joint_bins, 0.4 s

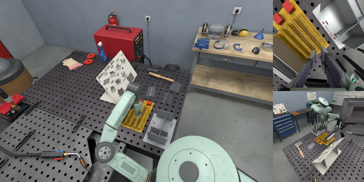R joints -27 120 66 94 56 109 30, 597 -217 151, -1 0 -100, -94 34 1, 14. Torso joints 603. Base. Camera 157 178 1001, 50 -47 -72, -73 -68 -7

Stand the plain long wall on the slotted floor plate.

165 128 168 49 153 133 84 30 128 128 128 128
